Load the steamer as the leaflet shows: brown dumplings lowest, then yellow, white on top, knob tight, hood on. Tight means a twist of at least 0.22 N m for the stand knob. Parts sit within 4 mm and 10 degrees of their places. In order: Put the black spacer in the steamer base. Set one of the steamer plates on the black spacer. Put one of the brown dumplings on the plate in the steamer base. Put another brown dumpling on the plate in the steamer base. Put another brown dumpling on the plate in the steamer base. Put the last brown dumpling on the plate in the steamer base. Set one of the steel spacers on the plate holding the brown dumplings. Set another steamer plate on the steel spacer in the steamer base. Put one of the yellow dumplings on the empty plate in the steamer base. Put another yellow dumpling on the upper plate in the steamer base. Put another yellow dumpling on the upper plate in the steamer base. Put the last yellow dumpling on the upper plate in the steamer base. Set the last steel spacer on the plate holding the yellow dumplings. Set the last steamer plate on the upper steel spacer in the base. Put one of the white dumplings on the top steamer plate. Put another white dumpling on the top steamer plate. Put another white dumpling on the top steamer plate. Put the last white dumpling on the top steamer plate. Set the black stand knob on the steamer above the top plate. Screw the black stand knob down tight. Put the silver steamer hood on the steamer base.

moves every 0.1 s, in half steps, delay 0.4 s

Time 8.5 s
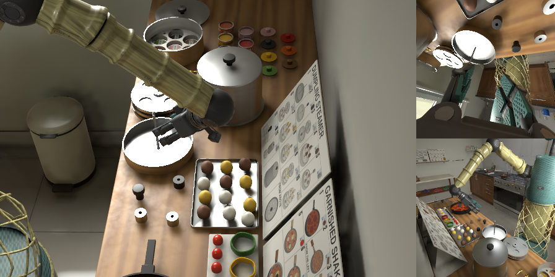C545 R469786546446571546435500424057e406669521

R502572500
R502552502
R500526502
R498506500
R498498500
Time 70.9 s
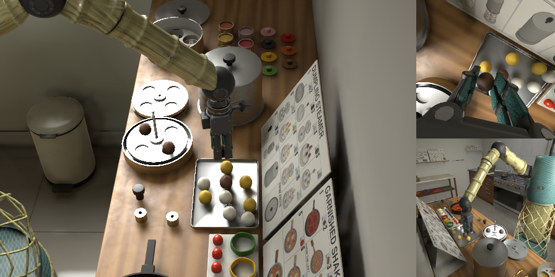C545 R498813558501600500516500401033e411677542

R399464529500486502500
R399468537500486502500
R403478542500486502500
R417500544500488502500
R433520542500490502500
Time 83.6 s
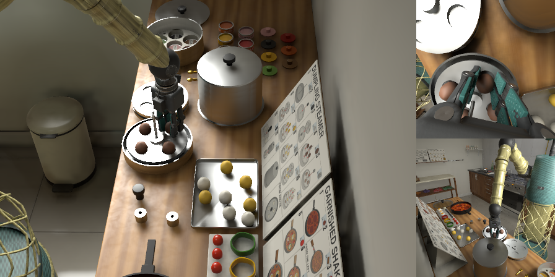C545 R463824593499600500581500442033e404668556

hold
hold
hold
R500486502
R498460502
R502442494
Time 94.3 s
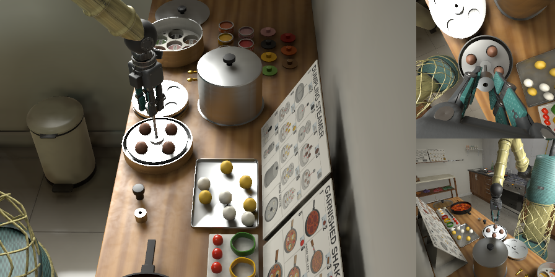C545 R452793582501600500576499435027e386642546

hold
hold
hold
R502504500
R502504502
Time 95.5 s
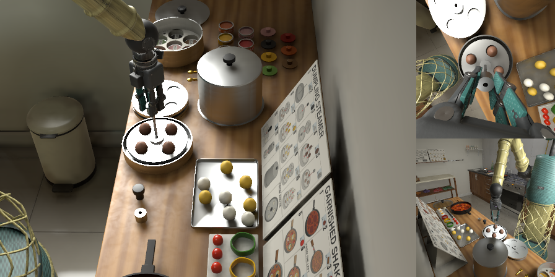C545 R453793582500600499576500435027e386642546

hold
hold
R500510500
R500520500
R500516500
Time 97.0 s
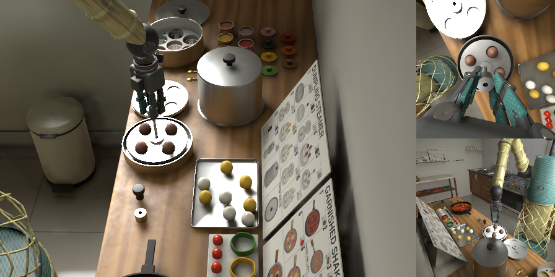C545 R453798583500600500576500435027e388645547

R500538500
R500526500
R500516500
hold
R500500500
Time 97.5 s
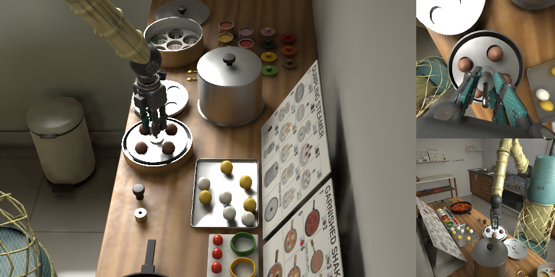C545 R452814583500600500576500435027e396655551

hold
hold
R500500500500500500513
hold
hold
hold
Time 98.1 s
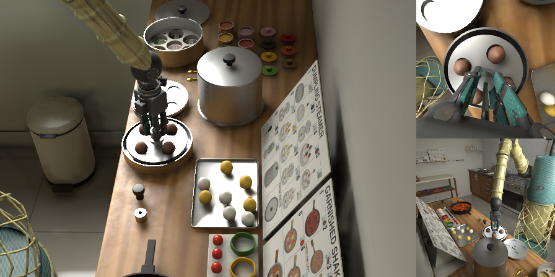C545 R453818583500600500576500435027e398657553

R498484500
R498458500
R500432500
R498414500
R498414502
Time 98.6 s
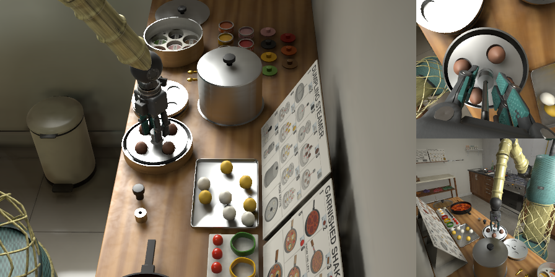C545 R453818583500600500576500435040e398657553

R500426502
R500446512
R499468528
R499490544500502500500
R499508556500504500500
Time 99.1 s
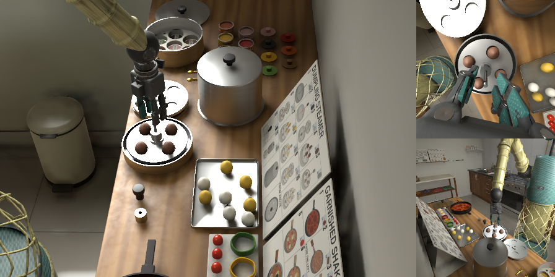C545 R452800583501600500576499435040e389645548

R498518562
R498520560500502500500
R498526564500504500500
R498536576
R496550588500504500500
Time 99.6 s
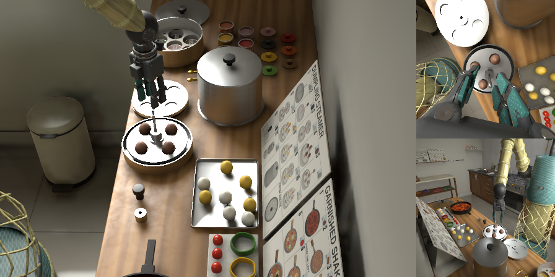C545 R452793592500600500575500434040e385643553

R498556590500504500500
R496558586500504500500
R496558580502504500500
R496552570502504498500
R497540556
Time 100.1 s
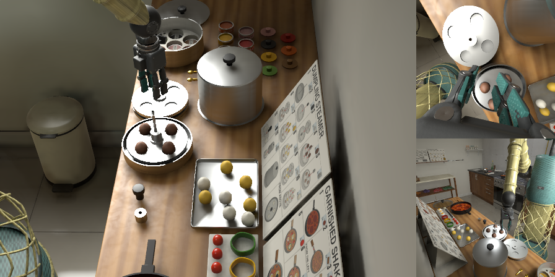C545 R451802612500600499573500432040e388651569

R499524536
R500508514
R500500500
hold
hold
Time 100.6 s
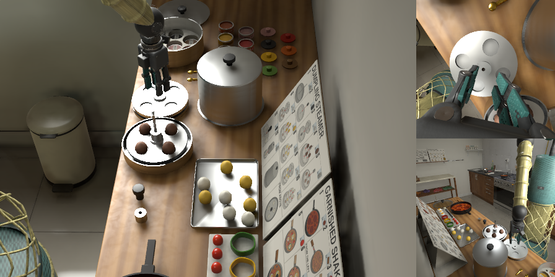C545 R451817633500600499571500429040e391665586

hold
R502514500500506500518
R504528500500508500500
R504532502
R502528502500502500500
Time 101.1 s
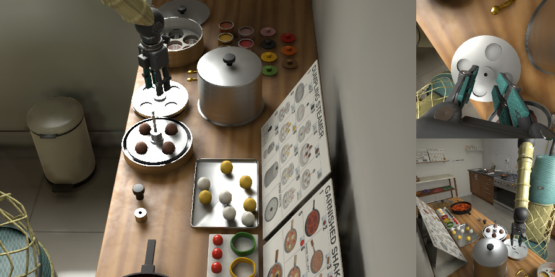C545 R450818635500600500571500429040e391666587

R500522500
R498520500
R498514500
hold
hold
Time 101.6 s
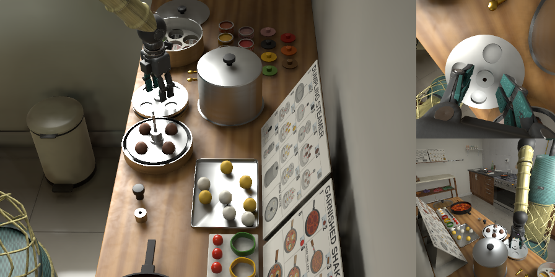C545 R451824635500600500568500426058e393671589

hold
hold
R500500500500500500460
R500500500500500500460
R500498500500500500460
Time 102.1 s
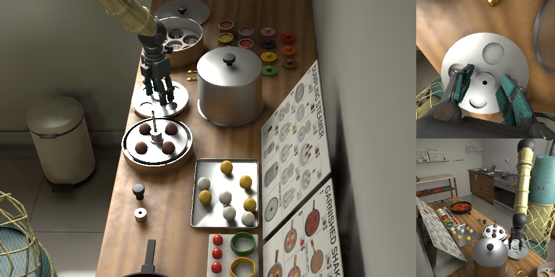C545 R451827635500600500568500426058e394673590

R500498500500500500460
R500500500500500500490
R500498500500500500490
R500498500500500500490
hold
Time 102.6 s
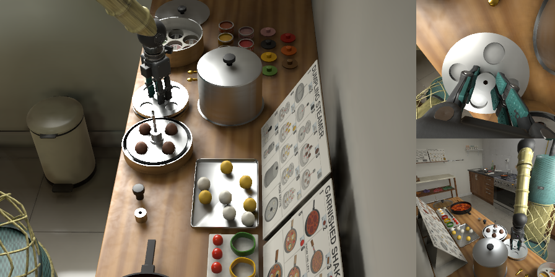C545 R451827635500600500568500426036e394673590

R500494500
R498476500
R498458500e492472484
R500466502
R500486500
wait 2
R498488500
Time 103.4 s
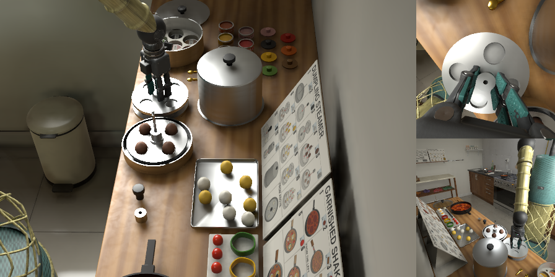C545 R451823635500600500568500426035e393670588

R498476498
R500468492
R500464482
R501456472
R501452464
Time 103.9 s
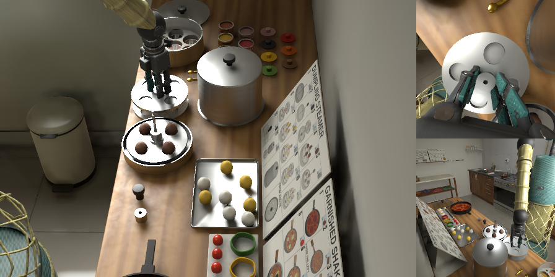C545 R451820635500600500568500426035e392668587

R499446456
R499440450500498502500
R500436440
R502438432
R500446428498498500500
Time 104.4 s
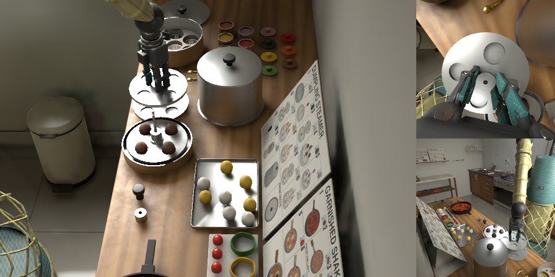C545 R451808628500600500568500426035e389657579

R500456428
R500468432500498500500
R502478434
R502486436
R500490438
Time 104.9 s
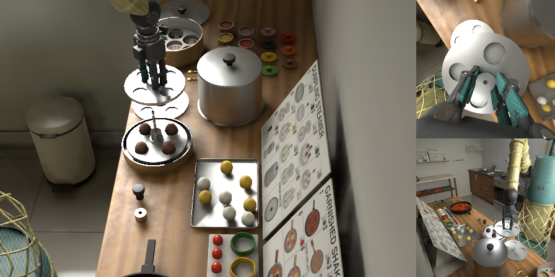C545 R452794611500600500569500427035e385646566

R501494444
R501498452498498500500
R501500462
R501500472
R500500486500500500500
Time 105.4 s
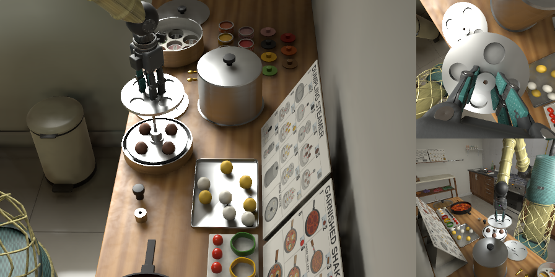C545 R452788593500600500569500428035e383640552

R498498496
hold
hold
R500514502500502500500
R500528502500504500500
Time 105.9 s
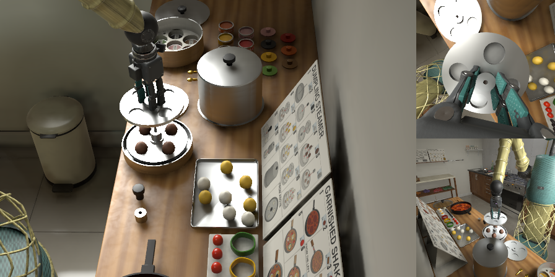C545 R453788583500600500570500429035e383639546

R500530500
R500522500
hold
R498500500
hold
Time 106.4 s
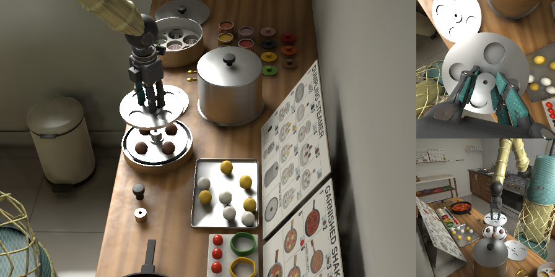C545 R453791583500600500569500428035e385641547

hold
R500512500
R500522500
R500518502
hold
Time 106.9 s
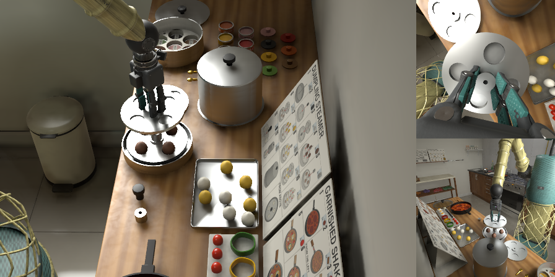C545 R453794583500600500569500427035e386643548

hold
hold
hold
hold
R498524500
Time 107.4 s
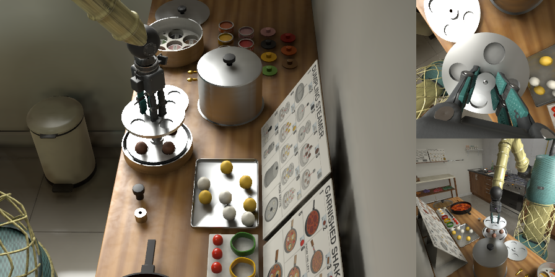C545 R453798583500600499569500427035e388645549

R498550500
R502562502
R502554500
R498536500
R498520500
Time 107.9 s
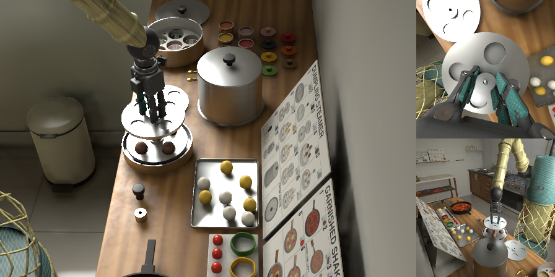C545 R452801583500600500569500427036e389646550

R498510500
hold
hold
R500500500500500500512
hold
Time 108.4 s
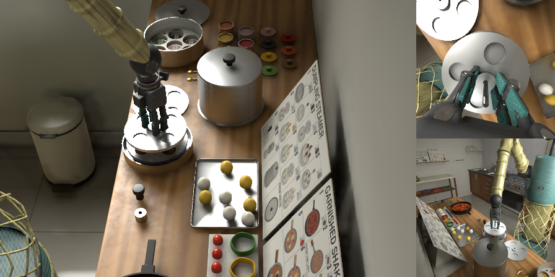C545 R453813583500600500569500428035e395653552

hold
hold
R500494500
R500472502
R500446502
R498426500
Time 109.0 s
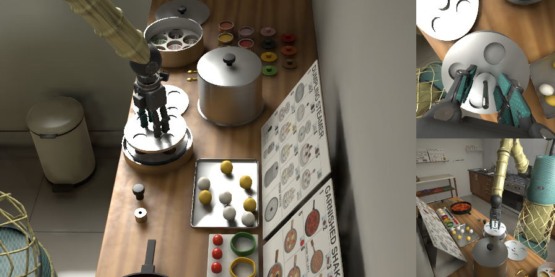C545 R453813583500600500569500428047e395654553

R498418500
R508430496
R520450491
R540476483
R553492477
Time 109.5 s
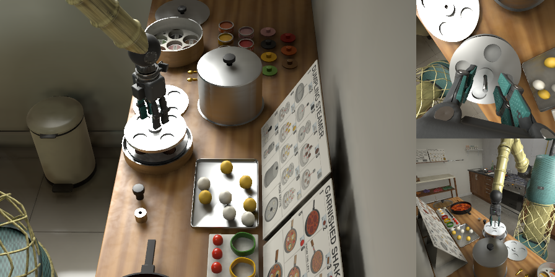C545 R453802583500600500569500427047e390647550

R551504477
R545510477
R551518475
R565528470500498498500
R575544466
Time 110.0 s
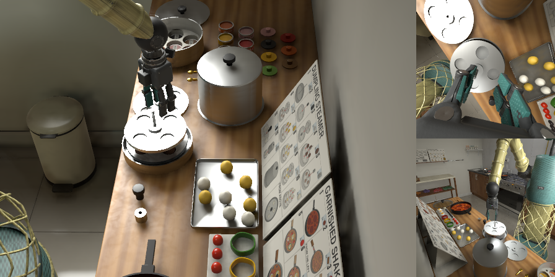C545 R461791580500600500569500427047e388644544

R581556462
R579562462
R577562464
R575560466500498498500
R569558468
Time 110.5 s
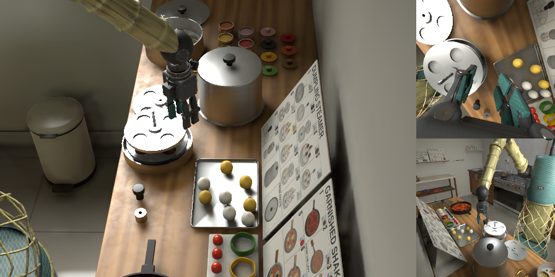C545 R477797572500600500569500428047e398655539

R553550475
R536540485
R518520494
hold
hold
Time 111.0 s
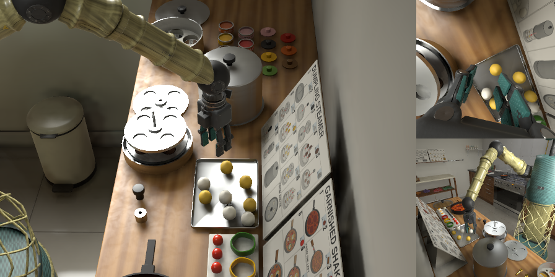C545 R498814562499600500570500429047e411678535

R498500500500500500500
hold
R500504502500500500496
R500518500
R498534500
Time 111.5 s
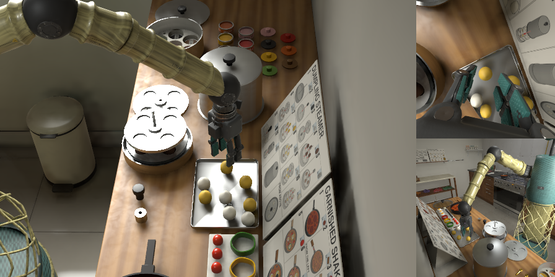C545 R503820559500600500570500429047e414685534

R498538500
R500534500
R500528500
R498524500
R500512500
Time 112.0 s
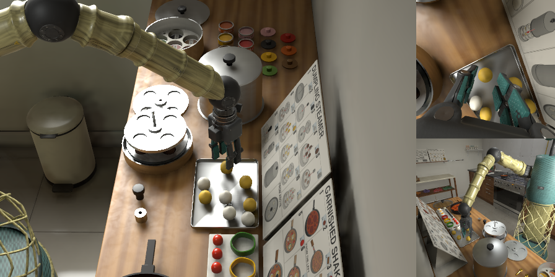C545 R503825559500600500570500429043e416689535

R500504500
hold
hold
R498498502500500500490
hold
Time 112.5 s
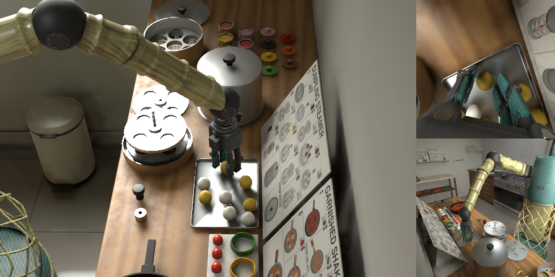C545 R503831559500600500570500429044e417693535

hold
R500500500
R500500500500500500497
hold
R500500500500500500490
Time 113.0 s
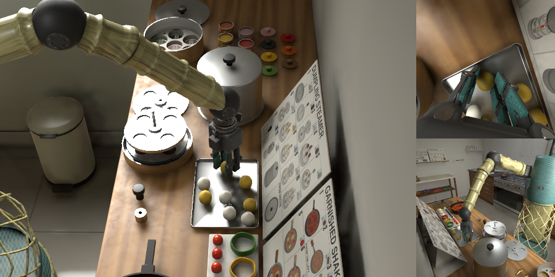C545 R503831559500600500570500429034e417693535

hold
R500500500500500500504
hold
hold
R498496500
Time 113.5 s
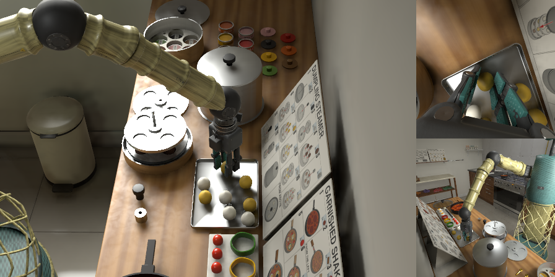C545 R503831559500600500570500429030e417693535

R498480502
R500460502
R500444500
R498442500500500500497
R498464500
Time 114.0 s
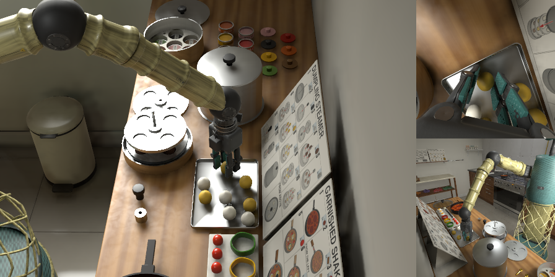C545 R503831559500600500570500429035e417693535

hold
hold
hold
hold
R498496502
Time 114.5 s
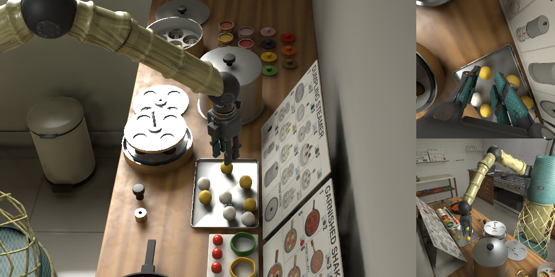C545 R503819559500600500570500429032e414684534

hold
hold
R500500500
R502500498500502500511
R516500484500508500500
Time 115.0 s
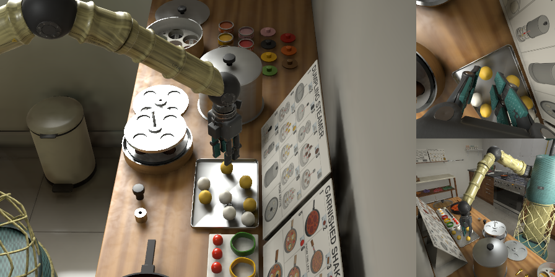C545 R503819559500600500570500429032e414685534

R529500467500516500500
R541502453500524500500
R549502449500528500500
R543502455500524500500
R531502465500518498500
R518498482500510498500
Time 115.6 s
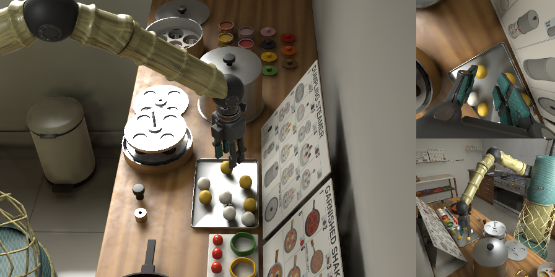C545 R507819555500600500565500424043e415687533

hold
hold
hold
R498518500
R498536500
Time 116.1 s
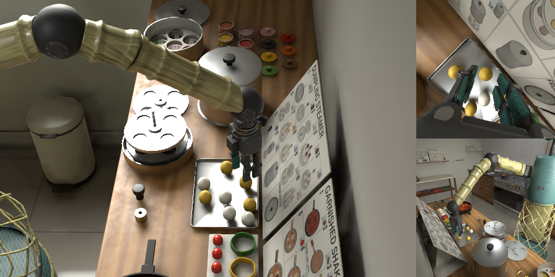C545 R517820545500600501550501413043e418695529

R500542500
R500534500
R498528500
R498522500
R498514500
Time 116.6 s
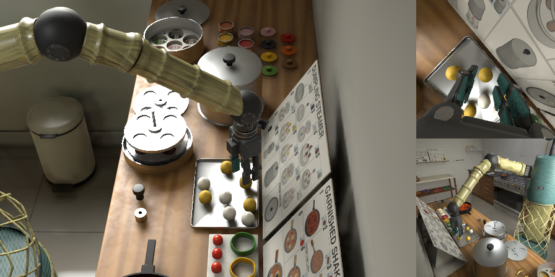C545 R516824545500600500550500413043e418698530

hold
hold
hold
hold
R500498502498500500490
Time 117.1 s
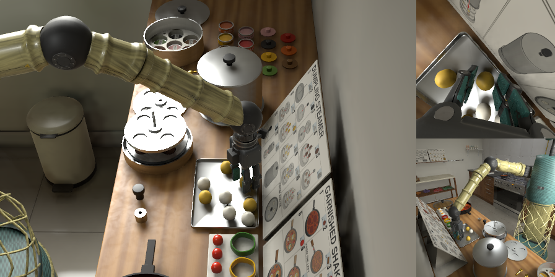C545 R516831545500600500550500413043e420703530

hold
hold
hold
hold
hold
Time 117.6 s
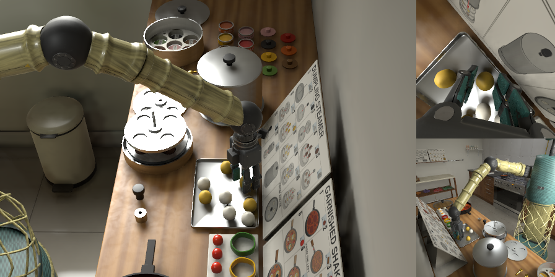C545 R516831545500600500550500413039e420703531

R500500500500500500497
R500496500500500500496
R498480500500500500490
R498460502500500500510
R500444502
R500442502
